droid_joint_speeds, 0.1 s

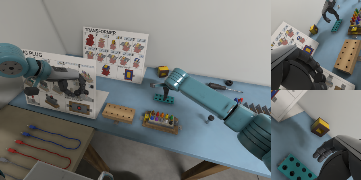R joints 64 9 -73 70 26 -70 62, 589 -24 67, 0 0 -100, 100 1 0, 59, tips 15 10 125, 21 83 126, 4 84 125. L joints 99 94 -101 130 80 -49 10, 378 335 198, 0 0 -100, -87 50 0, 18, tips 15 -29 124, 24 -62 125, 6 -62 125. Torso joints 382. Base. Head 15 48. Camera 121 21 577, 65 17 -74, 26 -97 0

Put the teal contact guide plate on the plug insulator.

[0.05, 0.01, -0.23, -0.04, 0.07, 0.12, 0.16, 0.39, 0.000, 0.000, 0.000, 0.000, 0.000, 0.000, 0.000, 0.000, 0.000, 0.01, 0.00, 0.01, 0.01, 0.01, -0.01, 0.00, 0.97, 0.000, 0.000, 0.000, 0.000, 0.000, 0.000, 0.000, 0.000, 0.000, -0.004, 0.000, 0.000, 0.00, 0.00, 0.00]
